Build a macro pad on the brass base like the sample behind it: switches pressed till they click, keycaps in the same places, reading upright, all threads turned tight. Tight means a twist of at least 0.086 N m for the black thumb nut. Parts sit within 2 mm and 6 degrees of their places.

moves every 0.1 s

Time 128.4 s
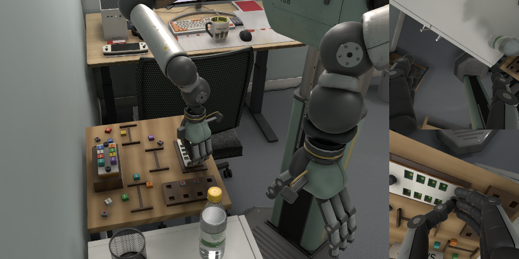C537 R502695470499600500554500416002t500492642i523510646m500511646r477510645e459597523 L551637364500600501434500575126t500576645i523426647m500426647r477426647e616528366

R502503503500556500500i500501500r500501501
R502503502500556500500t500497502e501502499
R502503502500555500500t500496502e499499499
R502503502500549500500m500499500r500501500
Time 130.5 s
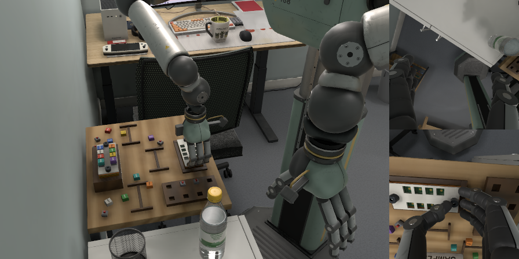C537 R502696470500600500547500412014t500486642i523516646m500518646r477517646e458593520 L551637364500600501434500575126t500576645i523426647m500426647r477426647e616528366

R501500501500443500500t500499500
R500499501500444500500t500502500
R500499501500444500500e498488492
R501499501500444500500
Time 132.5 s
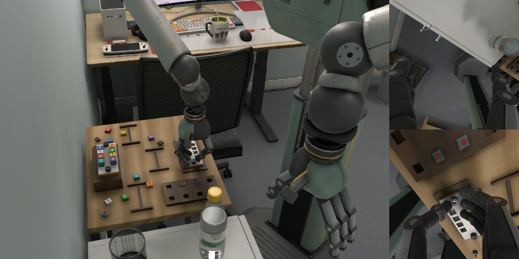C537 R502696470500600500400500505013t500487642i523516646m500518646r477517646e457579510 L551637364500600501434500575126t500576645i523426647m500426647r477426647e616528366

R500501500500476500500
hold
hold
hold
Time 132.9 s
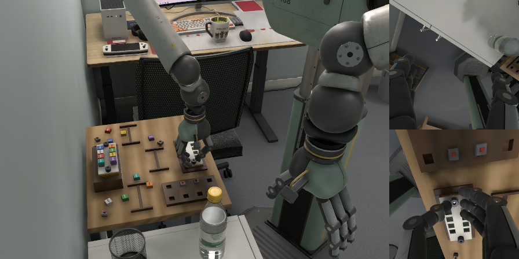C537 R502696470500600500401500484013t500487642i523516646m500518646r477517646e457578508 L551637364500600501434500575126t500576645i523426647m500426647r477426647e616528366

R500500501500502500500t500494503i500498501m500497501r500498501
R500500501500504500500i500497501m500496501r500496501
R500500502500510500500i500496500m500495500
R501500502500519500500t500501500i500498499m500498499r500498499
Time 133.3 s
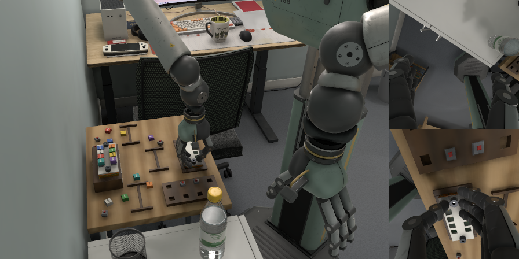C537 R502696470500600501400500491015t500482645i523514647m500515647r477514647e457578509 L551637364500600501434500575126t500576645i523426647m500426647r477426647e616528366

R501500501499534500500t500512496i500494498m500494498r500494498
R500499501499548500500t500521491i500490496m500489496r500490496
R501499502500555500500t500524488i500488495m500486494r500488495
R500500502500557500500t500519490i500492496r500492496
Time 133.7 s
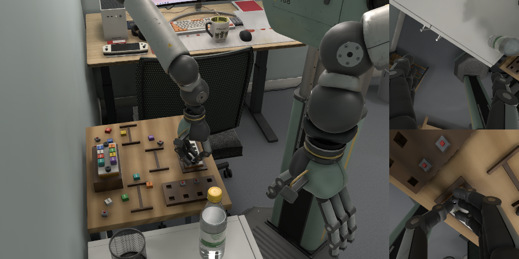C537 R502696470501600500415501553003t500493640i523505643m500513646r477505644e457583513 L551637364500600501434500575126t500576645i523426647m500426647r477426647e616528366

R500502503500556500500t500511495i500496499m500488496r500496499
R500502504500556501500t500508497i500501501m500489496r500501501
R500502504501556501500t500506498i500503502m500491497r500503502e501510505
R501502504501556500500t500504499i500504502m500492498r500504502e502510505
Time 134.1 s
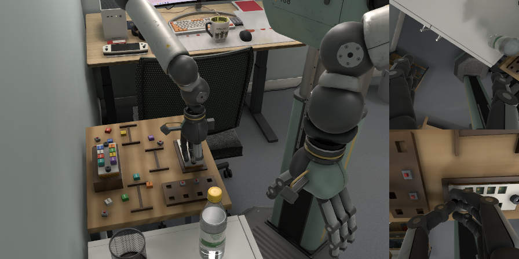C537 R502696470500600499483501598002t500494641i523503643m500513646r477503643e457588517 L551637364500600501434500575126t500576645i523426647m500426647r477426647e616528366

R501502503500557500500t500501500i500504502m500494498r500504502e502511507
R501502504500557500500t500499501i500504502m500495499r500504502
R502503503500556500500t500498501i500504502m500497499r500504501
R502503503500556500500t500497501i500504501r500504501
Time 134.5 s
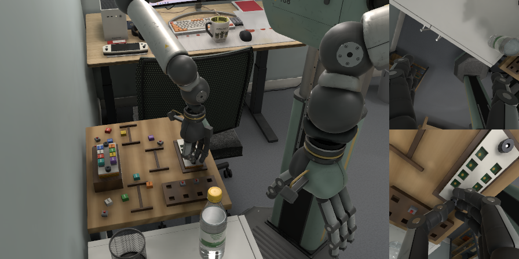C537 R502696470500600499563501578003t500492642i523507645m500512646r477507645e458593521 L551637364500600501434500575126t500576645i523426647m500426647r477426647e616528366

R501503502500556500500t500496502i500503501m500499500
R501503502501556499500e503509503
R501503502501557499500t500499501i500499500m500498499
R501503502500556500500t500501501m500497499r500499500
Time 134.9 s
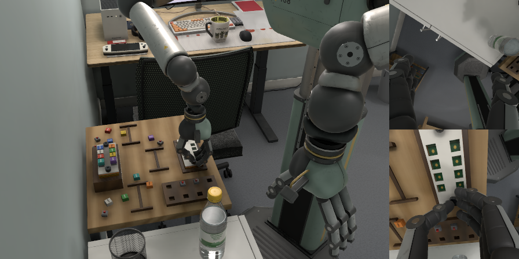C537 R502696470500600500600500505003t500491642i523510646m500512646r477510646e459597523 L551637364500600501434500575126t500576645i523426647m500426647r477426647e616528366

R501503503500556500500e501503500
R501503503500557500500t500501500e500499497
R501503502500556500500m500497499r500499500
R502503502500557499500t500499501e501501499
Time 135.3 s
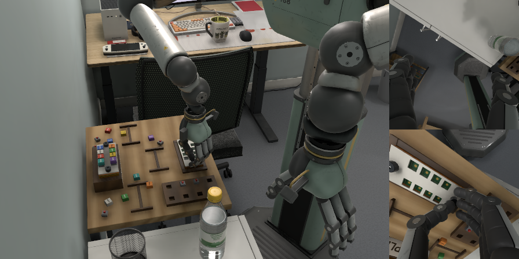C537 R502696470499600500570501429002t500492642i523509645m500512646r477509645e460598523 L551637364500600501434500575126t500576645i523426647m500426647r477426647e616528366

R502503503500557499500t500498501i500501500m500498499e500499499
R502503502500556500500t500498502m500498500r500501501
R502503502500556500500t500497502e500500499
R501503503500556500500
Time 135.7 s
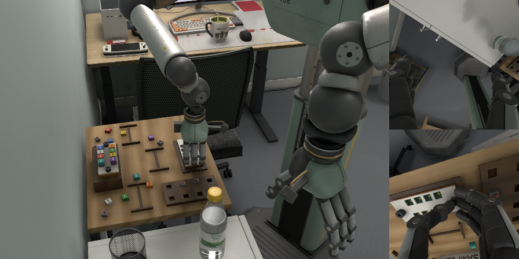C537 R502696470499600500494500400003t500492642i523509645m500512647r477510646e459597523 L551637364500600501434500575126t500576645i523426647m500426647r477426647e616528366

R502503502500550500500t500496502e500503502
R502503503499540500500i500501501
R502503502499523500500t500495503m500498500r500501500
R502503502500508500500
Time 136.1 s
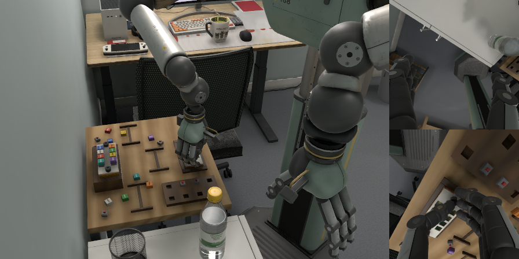C537 R501696470500600500440500420003t500492642i523510646m500512647r477510646e460599524 L551637364500600501434500575126t500576645i523426647m500426647r477426647e616528366

Rm500499499
Rt500495503
Rt500496502
R502503502500498499500t500499501m500499500
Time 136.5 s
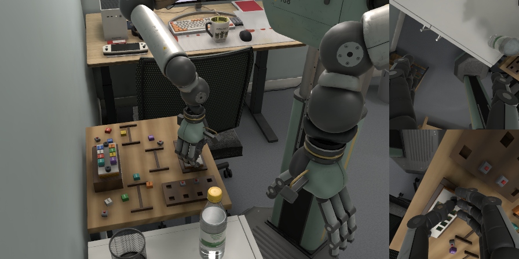C537 R501696470499600500438500421003t500492642i523511646m500512646r477511646e460599524 L551637364500600501434500575126t500576645i523426647m500426647r477426647e616528366

R502503502500495499500t500499500m500500501
R502503502500489500500i500501500m500501501r500501500
R502503501500481500500t500498500i500502500m500501500
R501501501500465500500t500497501r500502500
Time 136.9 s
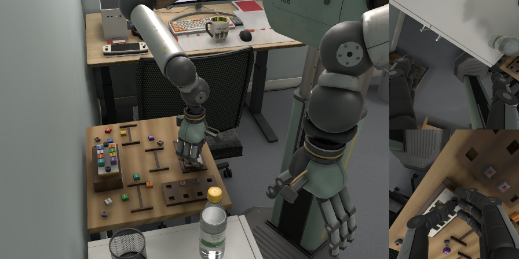C537 R502696470500600500451500413004t500493641i523511646m500515648r477511646e460598524 L551637364500600501434500575126t500576645i523426647m500426647r477426647e616528366

R501500501500450500500t500494501i500504500m500502499r500504500e497491493
R501500501500444500500t500489503i500506500m500505499r500506500
R501500502500442500500t500486504
R501500502500441500500t500484504m500502500e497489493
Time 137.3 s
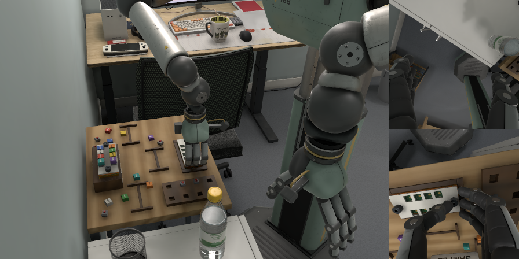C537 R502696470500600500526500404015t500486643i523516646m500518647r477516646e459595522 L551637364500600501434500575126t500576645i523426647m500426647r477426647e616528366

R501500501500443500500t500489503r500502500
R500500501500444500500t500498501
R500500501501443500500t500502500
R501499501501444500500e498489491
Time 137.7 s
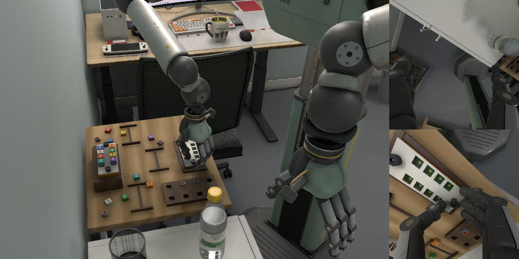C537 R502696470500600500590500457023t500478645i523518646m500518647r477518647e458591519 L551637364500600501434500575126t500576645i523426647m500426647r477426647e616528366

R500499501500444500500
R500499502500443499500e498487492
R500500502500443500500t500501500
R500499501500444500500
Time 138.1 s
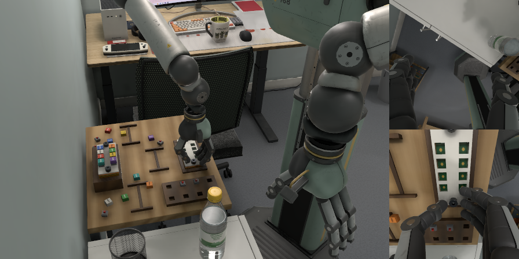C537 R502696470500600500592500539021t500479645i523518646m500518647r477518647e457586515 L551637364500600501434500575126t500576645i523426647m500426647r477426647e616528366

R501499501500444500500e500487489
R500499501500444500500
R500499501500444500500
R500500501500444500500
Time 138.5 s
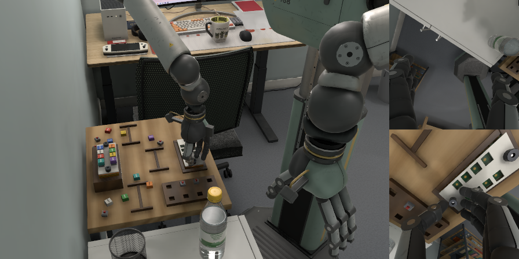C537 R502696471500600500533500594021t500480645i523518646m500518647r477518647e457580511 L551637364500600501434500575126t500576645i523426647m500426647r477426647e616528366

R500500501501444500500e500498497
R500499501501444500500e500502501
R500499501500444500500e500502502
R500500501500444500500
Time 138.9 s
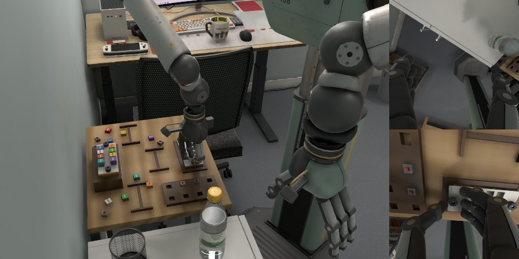C537 R502696470500600500451500587021t500480645i523518646m500518647r477518647e457580511 L551637364500600501434500575126t500576645i523426647m500426647r477426647e616528366

R500500501500444499500e500501501
R500499500500443500500
R500500501500444500500
R500500500500451500500
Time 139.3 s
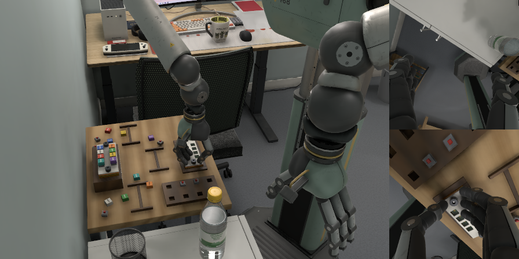C537 R502696470500600500402500522021t500480645i523518646m500518647r477518647e457578509 L551637364500600501434500575126t500576645i523426647m500426647r477426647e616528366

R500501501500460500500
R500500501500477500500
R501500501500492500500
hold
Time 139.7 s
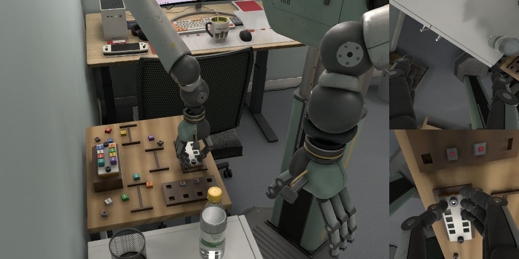C537 R502696470500600500401500484021t500480645i523518646m500518647r477518647e457576506 L551637364500600501434500575126t500576645i523426647m500426647r477426647e616528366

hold
R500499501500502500500t500502500i500499500m500498500r500498500
R500499501500504500500t500505500i500495500m500495500r500495500
R500500501500510500500m500495500
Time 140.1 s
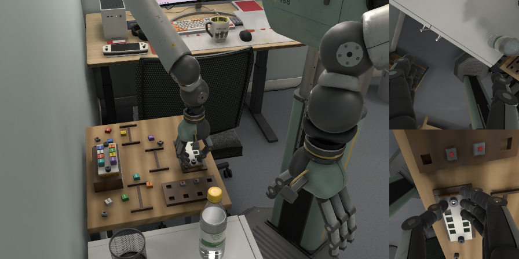C537 R502696470500600500401500486018t500482645i523517646m500517647r477516647e457576507 L551637364500600501434500575126t500576645i523426647m500426647r477426647e616528366

R501500502500519500500t500505500i500495500m500495500r500496500
R500499502500534500500t500506498i500498499m500497499r500498499
R500499502500548500500t500513494i500495498m500493497r500494498
R500500501499555500500t500517492i500493497m500491496r500492497
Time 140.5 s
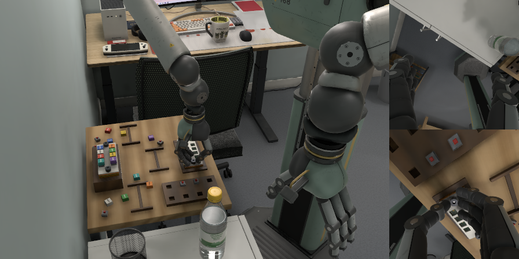C537 R502696470501600501406500534010t500486644i523512646m500514647r477512646e457580510 L551637364500600501434500575126t500576645i523426647m500426647r477426647e616528366

R500500501499556501500t500514494i500495498r500494498
R500500502500557501500t500509497i500497499m500490497e501511507
R501501503500557500500t500505498m500493498
R501502503500556500500i500499500m500493498
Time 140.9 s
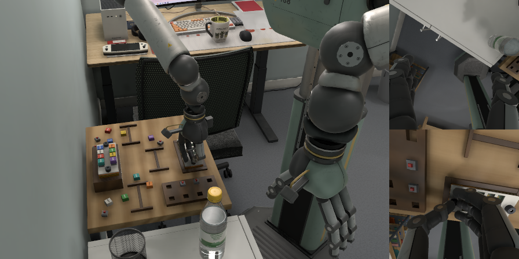C537 R502696470500600500463500593002t500493642i523507644m500512646r477506644e457584515 L551637364500600501434500575126t500576645i523426647m500426647r477426647e616528366

R501502503500556500500t500504499i500500501r500500501
R501502503500557500500t500503500i500501501m500495499r500501501
R502502503500556500500t500501500i500502501r500502501e502510505
R502502503500555500500m500496499
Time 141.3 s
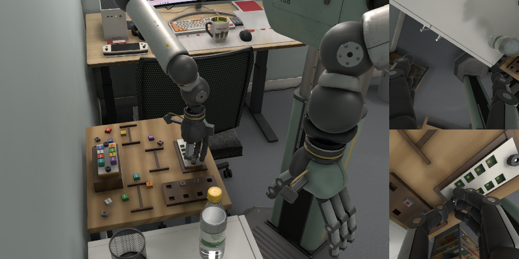C537 R502696470500600499544501590002t500492642i523507645m500512646r477507645e457589519 L551637364500600501434500575126t500576645i523426647m500426647r477426647e616528366

R502502502500557500500t500499501i500502501m500497499r500502501
R501502502501556500500t500498501i500502501m500498500r500502501
R501503502500556499500i500502501m500499500r500502501
R501503502500557500500t500498502e503510505
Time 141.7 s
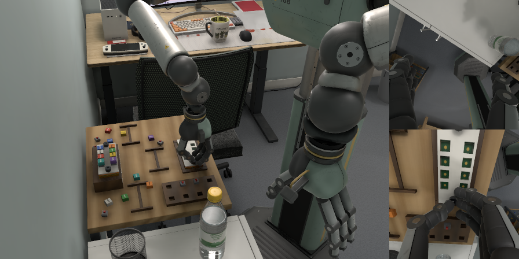C537 R502696470500600499596501527003t500491643i523509646m500511647r477509646e458594522 L551637364500600501434500575126t500576645i523426647m500426647r477426647e616528366

R501503503500557500500t500497502
R501503503500556500500i500501501
R501503503500555499500e503509504
R501503503500556499500r500501501e500500498
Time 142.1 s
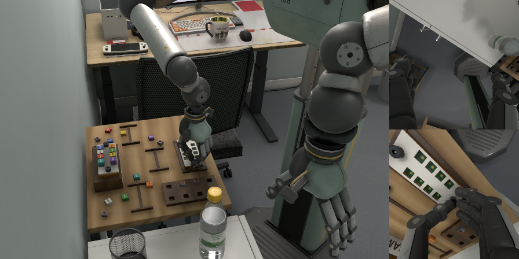C537 R502696470499600499584500446003t500491643i523511647m500511647r477510646e459598523 L551637364500600501434500575126t500576645i523426647m500426647r477426647e616528366

R502503503500556499500
R502503503500556500500t500496502e502504501
R502503503500556500500e500498497
R502503503500556500500
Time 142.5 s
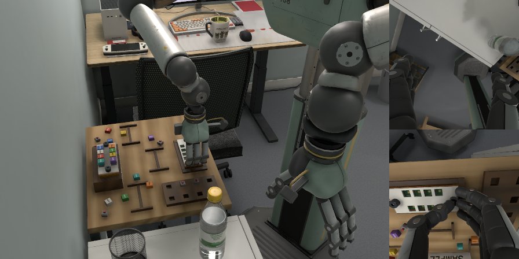C537 R502696470499600500516500401002t500491643i523511647m500511647r477511647e459597523 L551637364500600501434500575126t500576645i523426647m500426647r477426647e616528366

R502503503500555499500e502506503
R502503503500549499500
R502502503500540500500m500499500
R502502503500524500500
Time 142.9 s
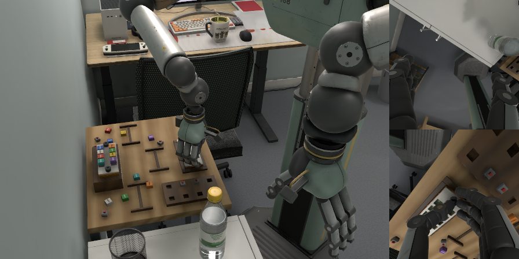C537 R501696470500600500446500416002t500492643i523511647m500512647r477511647e460599524 L551637364500600501434500575126t500576645i523426647m500426647r477426647e616528366

Rm500499500
hold
hold
hold
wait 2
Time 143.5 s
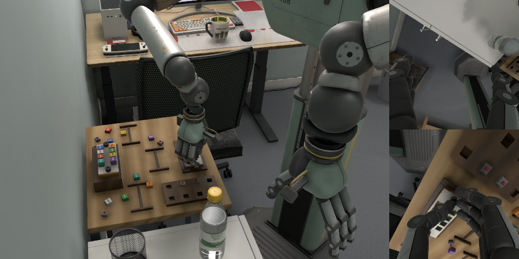C537 R501696470500600500440500420003t500492643i523511647m500512647r477511647e460600525 L551637364500600501434500575126t500576645i523426647m500426647r477426647e616528366

hold
R502502502500498500500t500495502i500501500m500500499r500501500
R502502502500497500500t500492503i500504500m500502500r500504500
R502502502500495500500t500489503i500506500m500505500r500507500
R502502502500492499500t500488502i500507500m500506500r500507500
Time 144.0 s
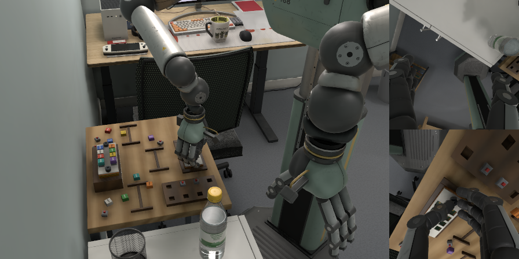C537 R501696470499600500442500418005t500491643i523514647m500514647r477514647e460600525 L551637364500600501434500575126t500576645i523426647m500426647r477426647e616528366

R502502501500484499500t500487503
R500500500500475500500t500488502e496488490
R499498498500461500500t500496501i500501500e494480484
R499498497500451500500
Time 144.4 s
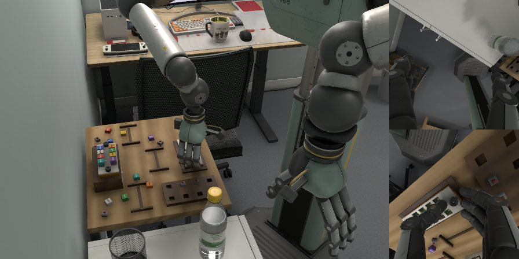C537 R501696469500600500477500403022t500478645i523519647m500518647r477518647e459595522 L551637364500600501434500575126t500576645i523426647m500426647r477426647e616528366

R500499497500447500500t500502500
R500499498500445500500e498489490
R501500499500445500500
R501499499500445500500
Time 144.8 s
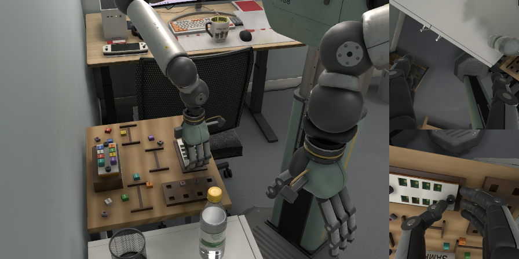C537 R501696468500600500555500416021t500480645i523519647m500518647r477519647e458591518 L551637364500600501434500575126t500576645i523426647m500426647r477426647e616528366

R502499500500445500500
R503499500500444500500
R503500501500445500500
R503500502500445500500
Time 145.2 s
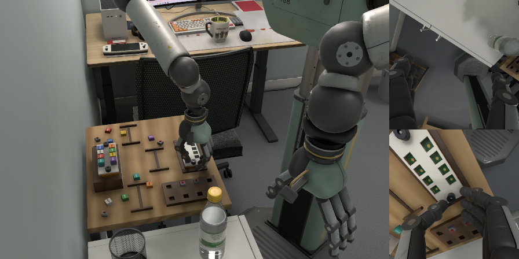C537 R502696468500600500599500483021t500480645i523519647m500518647r477519647e458588515 L551637364500600501434500575126t500576645i523426647m500426647r477426647e616528366

R503500503501445500500
R504499503501445500500e499488489
R504499504500445500500e499486490
R503499504500445500500
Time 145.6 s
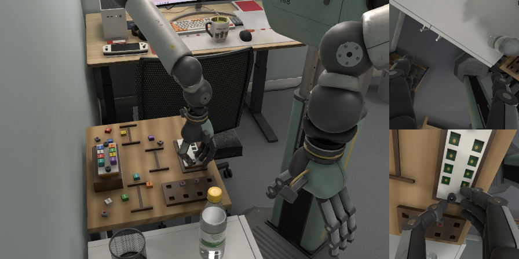C537 R504696469500600500579500561021t500480645i523519647m500518647r477519647e457583510 L551637364500600501434500575126t500576645i523426647m500426647r477426647e616528366

R502499504500446500500
R501500505500445499500
R500500505500444500500e499495499
R500499506500445500500e500502504
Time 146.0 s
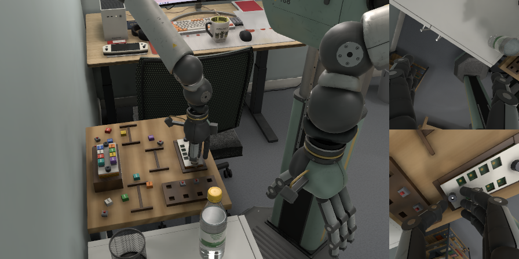C537 R504696470500600499509500600021t500480645i523519647m500518647r477519647e457579509 L551637364500600501434500575126t500576645i523426647m500426647r477426647e616528366

R499499506501445500500e499502505
R498500505500445500500e499502506
R498500504500445500500e499499503
R497499503500445500500e499501505
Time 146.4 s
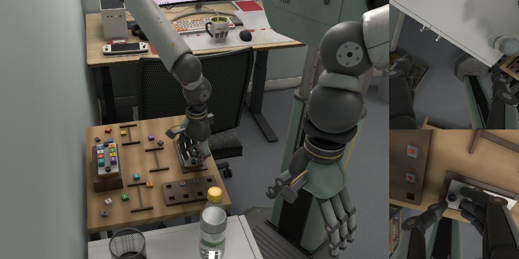C537 R503696472500600500433500574021t500480645i523519647m500518647r477519647e457580511 L551637364500600501434500575126t500576645i523426647m500426647r477426647e616528366

R497499502500445500500
R496500502500446500500
R496500501500451500500
R497501501501461500500
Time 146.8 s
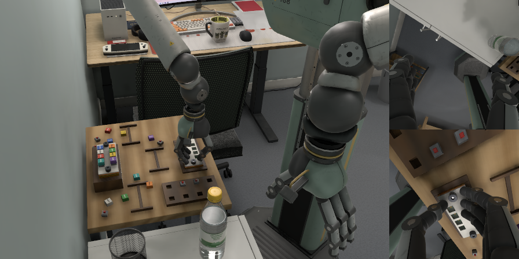C537 R502696472500600500400500505021t500480645i523519647m500518647r477519647e456577510 L551637364500600501434500575126t500576645i523426647m500426647r477426647e616528366

R499501501500478500500
R500500501500492500500
hold
hold
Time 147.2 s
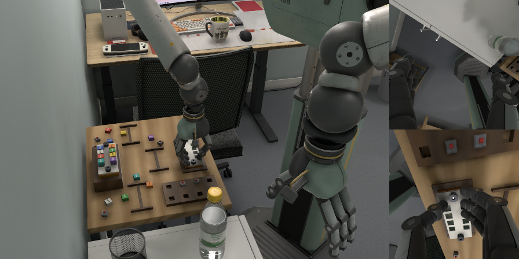C537 R501696473500600500401500485021t500480645i523519647m500518647r477519647e457576509 L551637364500600501434500575126t500576645i523426647m500426647r477426647e616528366

Rt500502500i500498500m500498500r500497500
Rt500506500i500494500m500495500r500494500
hold
Rt500506500i500494500m500495500r500494500
Rt500506500i500494500m500495500r500494500
